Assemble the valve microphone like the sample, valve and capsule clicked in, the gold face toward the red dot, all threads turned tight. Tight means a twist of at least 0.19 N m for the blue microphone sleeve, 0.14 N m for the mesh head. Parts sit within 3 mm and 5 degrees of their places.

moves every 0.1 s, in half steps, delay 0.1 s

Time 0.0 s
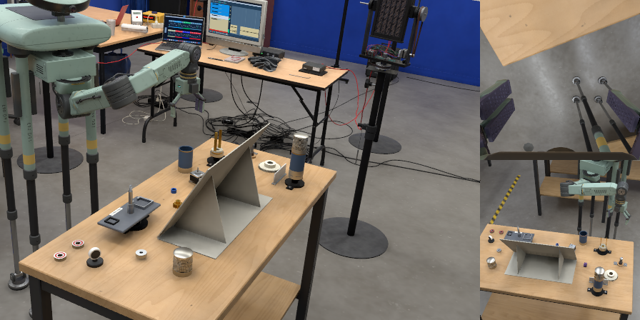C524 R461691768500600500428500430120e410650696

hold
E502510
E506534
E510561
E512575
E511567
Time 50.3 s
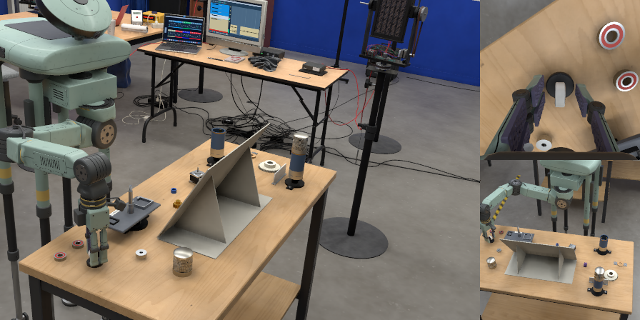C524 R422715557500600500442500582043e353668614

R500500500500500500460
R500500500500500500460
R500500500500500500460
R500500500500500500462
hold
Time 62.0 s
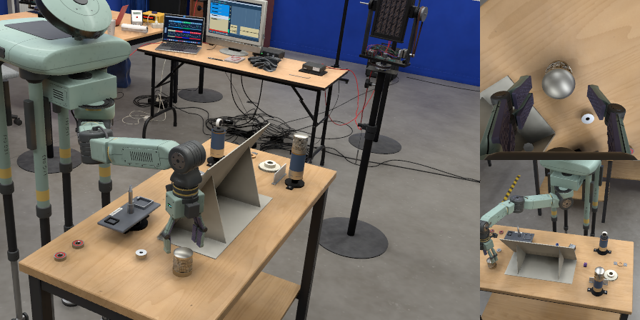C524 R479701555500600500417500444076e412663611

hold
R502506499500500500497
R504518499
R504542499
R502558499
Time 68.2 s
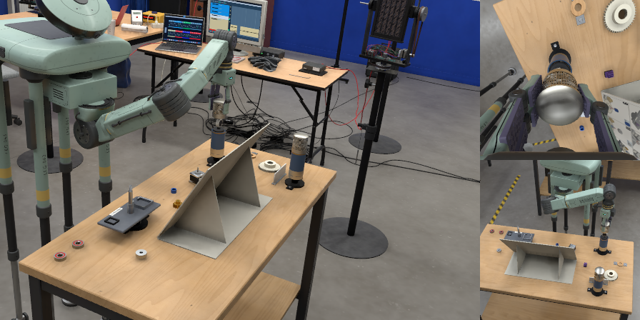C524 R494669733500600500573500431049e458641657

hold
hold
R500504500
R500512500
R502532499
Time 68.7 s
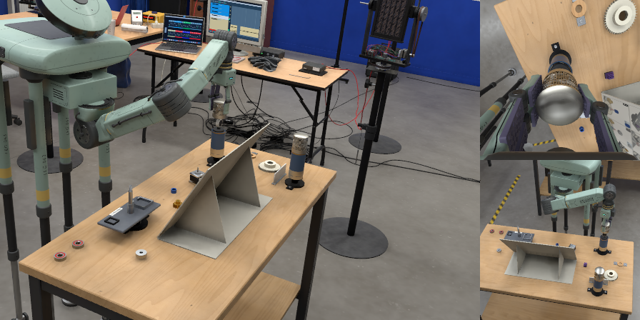C524 R494669733500600501573501431049e458641657

R500546500
R500546500
R500538500
R500526500
R500520500500502500500
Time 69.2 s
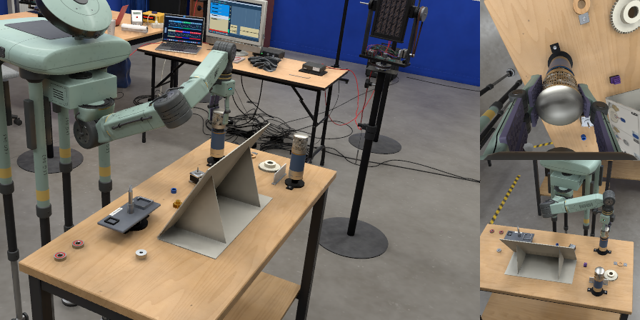C524 R494679733500600500573501431049e460646654

R500512500500520500500
R499504498500542500500
R499504498500566500500
R499504498500584500500e490486499
R499504498500592500500
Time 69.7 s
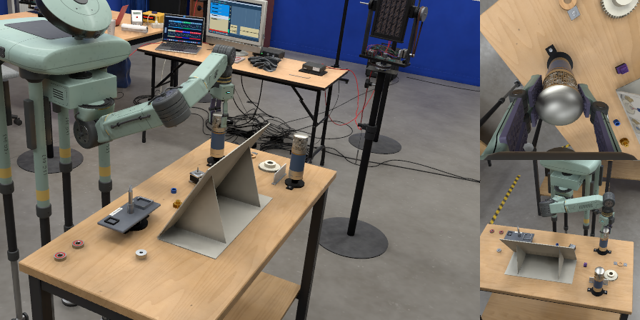C524 R494682733500600500549500413049e458644653

R500504500500594500500e500500500
R500504500500594500500
R500504500501596502500e504506499
R500504500501594502500e506510498
R500504500500594500500e504510499
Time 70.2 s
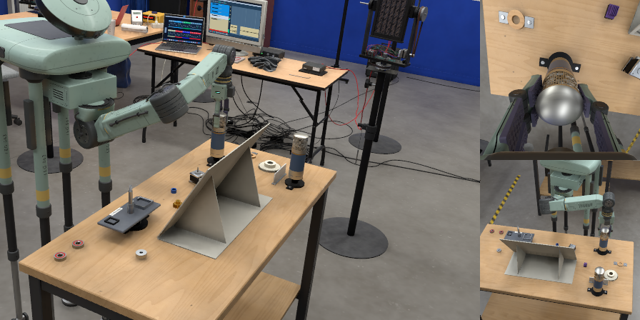C524 R494682733500600500464500407049e457643653

R500504500500596500500e500502500
R500504500501592502500e502504499
R500504500500576500500
R500504500500554500500
R500504500500528500500
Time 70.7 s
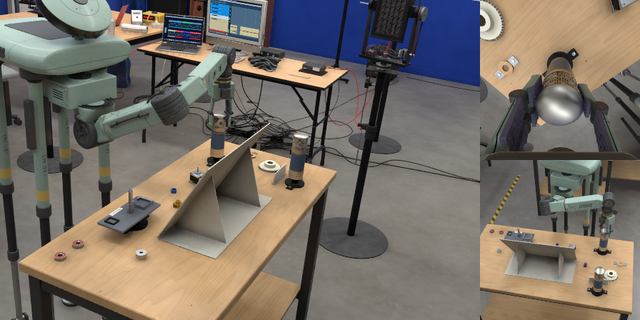C524 R494682733500600500407500464049e457643653

hold
hold
R502504499500490500510
R502504499500476500500
R500502500500446500500
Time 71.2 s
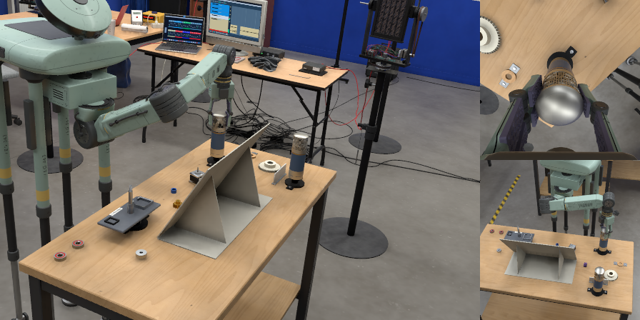C524 R494682733500600500404500473050e457642653

R498500501500416500500
R500500500500404500500
R501500502500402500500
R500500500500402500500e512520504
R500500500500400500500e507510503
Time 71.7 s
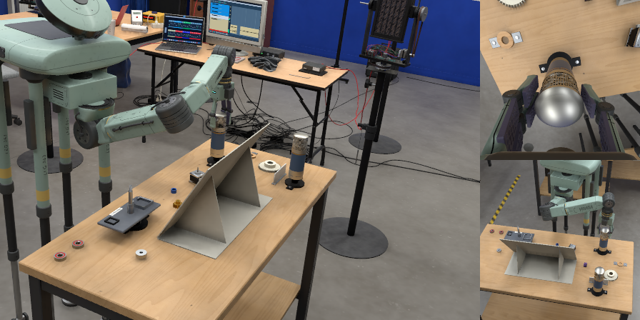C524 R494682733500600500447500415059e462651654

R500500500500402500500e507510503
R500500500500402500500e501500502
R500500500499404498500e500500500
R500500500499404498500e497496499
R500502500500402500500
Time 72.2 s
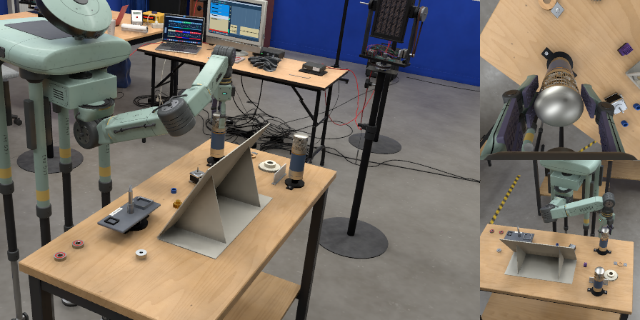C524 R494682733500600500529500404059e463652654

R500500500500408500500
R500500500500446500500
R500500500500480500500
hold
hold
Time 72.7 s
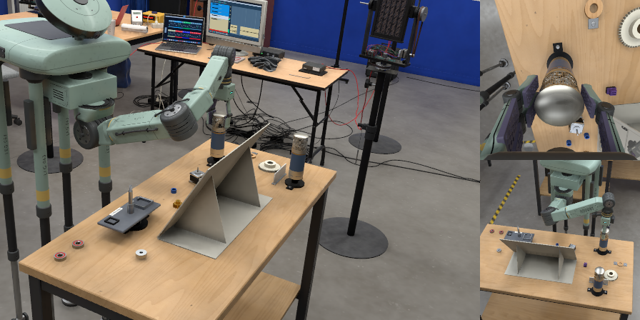C524 R494682733500600500585500447059e465656655

R500498500500504500460
R500498500500510500460
R500498500500526500460
R500500500500544500460e488476496
R500500500500572500490
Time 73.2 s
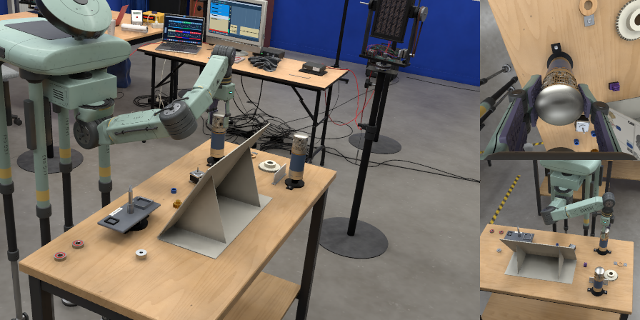C524 R494682733500600500576500435049e464655654

R500500500500596500490
R500500500500606500490
R500500500500606500500
R502500499500606500500e486474500
R502500499500604500500e493486500
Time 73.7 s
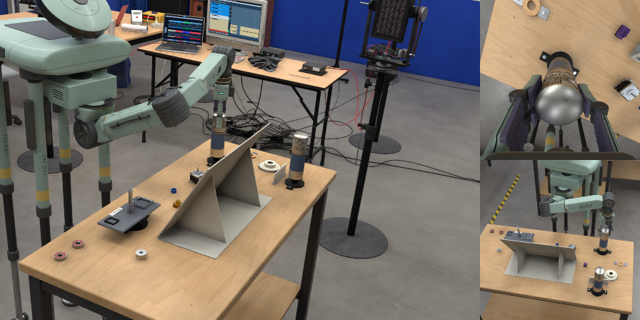C524 R494682733500600500494500400049e458645653

R502500499500606500500e501500502
R502498499500606500500e501502502
R502498499500608500500e501502502
R502498499500608500500e496492501
R502498499500608500500e497496499
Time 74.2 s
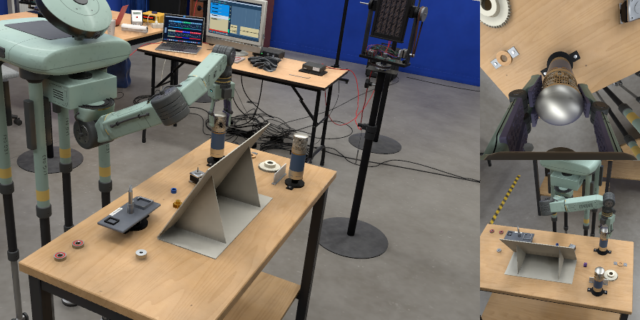C524 R494682733500600500412500453049e458644653

R502498499500606500500e502504499
R501498497500606500500e499498498
R501498497500608500500e502502499
R501498497500608500500e499502498
R501498497500608500500e499502498
